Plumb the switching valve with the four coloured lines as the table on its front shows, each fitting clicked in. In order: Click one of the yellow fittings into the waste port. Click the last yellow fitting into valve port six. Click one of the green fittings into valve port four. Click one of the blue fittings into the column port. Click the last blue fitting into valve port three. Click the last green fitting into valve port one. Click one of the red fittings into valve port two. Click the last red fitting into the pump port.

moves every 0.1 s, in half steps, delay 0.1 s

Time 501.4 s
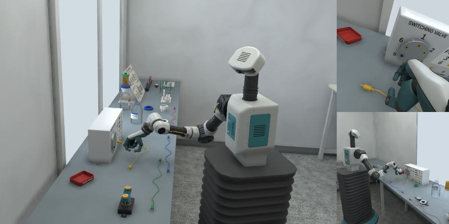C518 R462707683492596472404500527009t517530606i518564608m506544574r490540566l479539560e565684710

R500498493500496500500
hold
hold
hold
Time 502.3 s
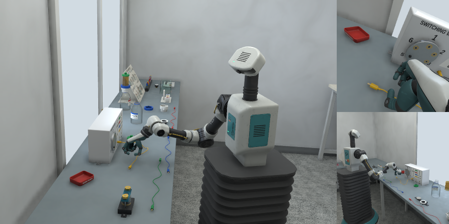C518 R461712677493596471403500522014t517526606i518567608m506544574r490540566l479539560e564692698

R496554455
R497544470500502500500
R501532486
R501518496
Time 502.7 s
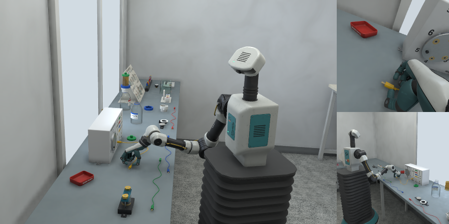C518 R460722669493596471403500523014t518526606i518567608m506544574r490540566l479539560e565697686

R501510498
R501502498
hold
hold
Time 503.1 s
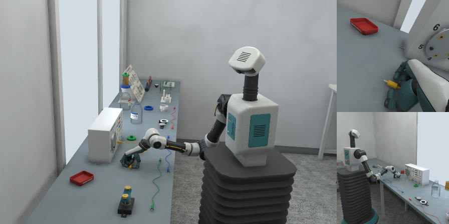C518 R460725669493596471403500523014t518526606i518567608m506544574r490540566l479539560e565698686

R501498498
hold
R501500498
Rt499500500
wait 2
Rt500505500i500495500
R500500497
R500498497i500495500
Ri501495500
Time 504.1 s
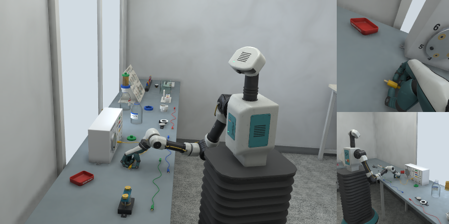C518 R460725669493596471403500523008t518530606i518563608m506544574r490540566l479539560e565698686

Ri501495500
Rt500502500i501495500
Rt500503500i500495500
Ri499500500
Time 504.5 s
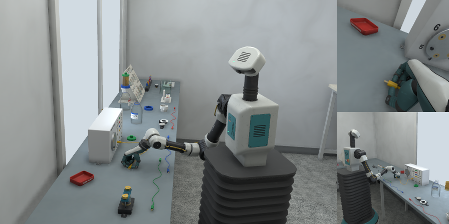C518 R460725669493596471403500523004t518532606i519558608m506544574r490540566l479539560e565698685

Rt501510495i502490494m500500499r500500498l500500499
Rt503521487i505480485m500500497r500500497l500500497
Rt504528480i506474478
Rt504524484i505478483m500500497r500500497l501500497
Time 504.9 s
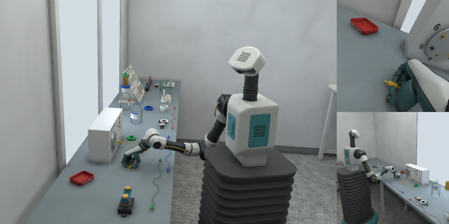C518 R460725669493596471403500523000t518535605i519556607m506544572r490540564l479539558e565698685

R501498498t503522487i505479486m500500497r500500497
Rt502517490i504482489m500500497r500500497l501501498
Rt501514492i503485491m500500497r500500497l500500498
Rt502518489i504482488m500500497l500500498
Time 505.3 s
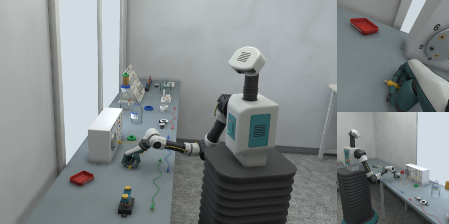C518 R460725669493596471403500523000t518535606i519556607m507544568r490540561l479540555e565698685

Rt503521487i505480486m500500497r500501497l500500498
Rt503523485i505478483m500500497l500501498
Rt504526482i506476480m500500497
Rt505528479i507474477m500501498r499501498l500501499
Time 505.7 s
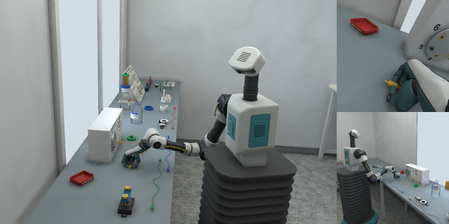C518 R460725669493596471403500523000t517535606i519556607m507544564r491541557l479541552e565698685

R501498498
Rr499501499l500501499
Rr500502499
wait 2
R501490498
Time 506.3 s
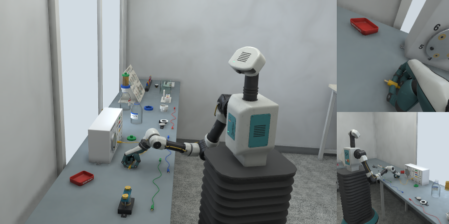C518 R460725669493596471403500523000t518536605i519556607m507545563r490543556l478542551e565698685

R501482498t504526481i507474479
R500468503502506501500t503522485i506477483m500501498r500501499l500501499
R502456507504516501500t502519488i504480486r499501498
R508448513508530503500t502515491i504484489m500501498
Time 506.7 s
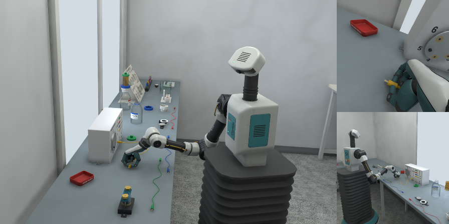C518 R460722669493596472403500524000t518536606i519556608m507545562r490544555l478542550e565697686

R510446517511540505500t501512493i503486491
R511448523512550507500t502514492i504484490m500499501r500500501
R511448525514556508500t502518489i504482487l500499501
R513448527514558508500t503521487i505480485
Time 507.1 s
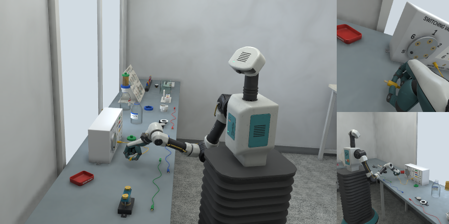C518 R461711674482597482415494552001t517535606i519556608m507545561r490544555l478543550e563700677

R513450527517560507500t503523484i505477482m500500501
R510450527515560506500t504526482i506475480
R508452526515560506500t505528479i507474477
R508450526515558506500l501500500
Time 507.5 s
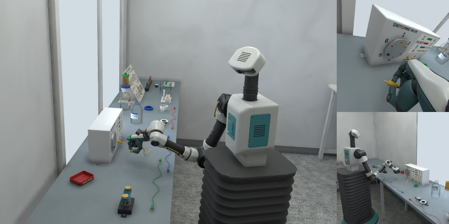C518 R463702680474597501443484580000t518535606i519556608m507545562r490544555l477542550e558700664

R510450527517560507500
R510450527517558507500t504527479
R507456525515556506500
R496470522512550507500
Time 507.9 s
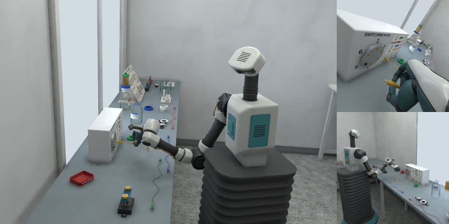C518 R464692687474594522479472594000t518536606i519556608m507545562r490544555l478542550e548696657

R486488519511540505500t503524483i506476480
R475512514508526503500t502520486i505478484m500501498r500500498l500501499
R469526509504514501500t501517490i504482488r500501498
R470530503502506501500t501513493i503486491
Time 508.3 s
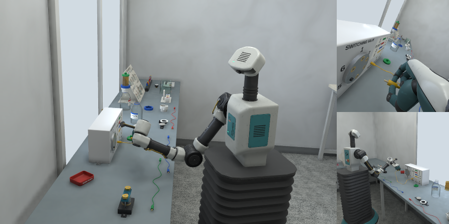C518 R461691691477591534503466594000t518536606i519556608m507545562r490544555l478542550e542693656

R477522501r500500501
R488512499m500499501l501499501
hold
hold
